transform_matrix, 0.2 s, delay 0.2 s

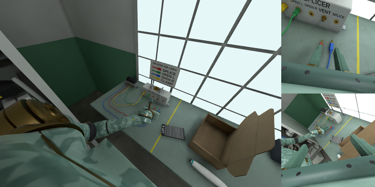R 432 -282 469, 27 83 -49, 81 -48 -35, 110. L 513 220 66, 80 9 -59, 10 -99 -1, 30. Base. Head 37 43. Camera 108 49 637, 58 44 -69, 60 -80 0
right matrix: 0.526 0.806 0.272 0.432 0.301 -0.476 0.827 -0.282 0.795 -0.353 -0.493 0.469; gripper: 0.110
left matrix: 0.587 0.100 0.803 0.513 0.053 -0.995 0.085 0.220 0.808 -0.008 -0.590 0.066; gripper: 0.030
base: 0.000 0.000 0.000
head: 0.644 0.757

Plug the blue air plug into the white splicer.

right matrix: 0.526 0.806 0.272 0.432 0.301 -0.476 0.827 -0.281 0.796 -0.353 -0.492 0.469
left matrix: 0.588 0.110 0.802 0.506 0.060 -0.994 0.092 0.203 0.807 -0.006 -0.591 0.064
